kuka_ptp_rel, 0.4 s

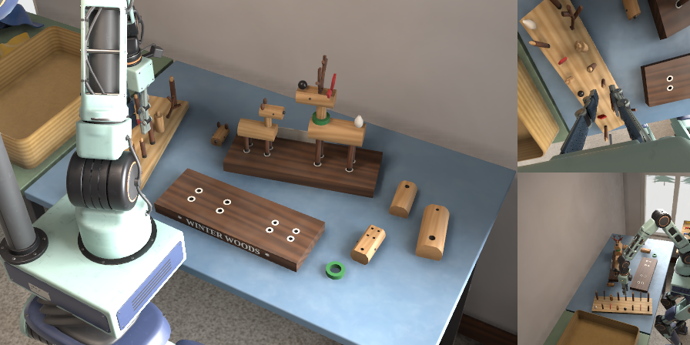R joints -23 28 13 113 -9 40 42, 397 248 133, 0 0 -100, 0 -100 0, 28. Torso joints 344. Base. Camera -602 -708 1208, 63 38 -68, 51 -86 -2

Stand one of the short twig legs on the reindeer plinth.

PTP_REL {A1 -1.76, A2 6.85, A3 -2.21, A4 0.50, A5 -2.09, A6 -7.36, A7 1.60}
